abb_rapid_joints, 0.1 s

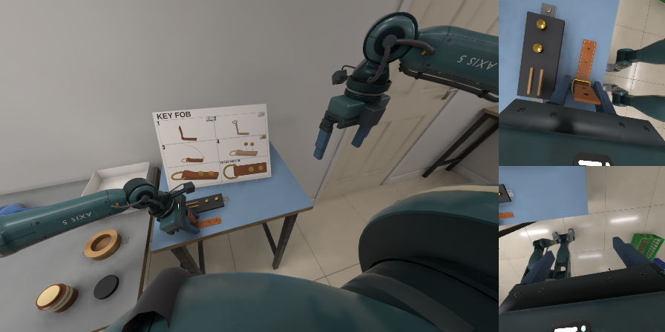R joints -10 102 30 123 -69 100 -141, 320 -358 288, 0 0 -100, 0 -100 0, 110. L joints 76 31 -101 96 -89 53 -37, 428 23 18, -6 -42 -91, -99 14 0, 43. Torso joints 441. Base. Camera 106 -33 525, 68 -29 -68, -39 -92 0
T_ROB_R: MoveAbsJ [-10.0,102.4,30.4,123.0,-68.6,99.8,-140.8], vmax, fine, tool0;
T_ROB_R: g_MoveTo 110.0;
T_ROB_L: MoveAbsJ [76.1,30.5,-101.0,95.9,-89.2,52.6,-36.6], vmax, fine, tool0;
T_ROB_L: g_MoveTo 42.7;
Set_torso [440.6];
Set_base [0.0,0.0,0.0];

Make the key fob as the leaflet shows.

T_ROB_L: MoveAbsJ [76.5,31.0,-100.7,96.4,-88.9,53.1,-36.7], vmax, fine, tool0;
T_ROB_L: g_MoveTo 49.7;
Set_base [-0.2,0.2,0.0];
